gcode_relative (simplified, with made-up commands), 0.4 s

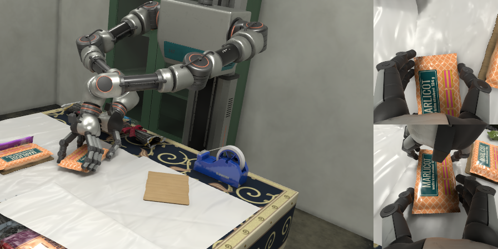R 705 74 783, 79 21 -57, 36 -92 17, 87, tips 0 -54 145, 23 48 147, 0 50 147, -23 54 147. L 816 111 783, 47 20 -86, 20 -97 -11, 90, tips 0 55 145, 23 -47 147, 0 -52 147, -23 -52 147. Base. Camera 1605 996 1365, -79 -51 -34, -58 81 13

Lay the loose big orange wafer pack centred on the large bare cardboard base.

T1 G91 G1 X-8.9 Y11.1 Z45.9 A-0.3 B0.2 C1.6 S69.7
T1 M100 (thumb) 0.0 2.6 -0.2
T1 M100 (index) 0.0 -2.2 -0.3
T1 M100 (middle) 0.0 -1.4 -0.6
T1 M100 (ring) 0.0 -2.3 -0.2
T2 G91 G1 X-9.3 Y14.8 Z45.4 A-0.2 B-0.1 C1.9 S73.9
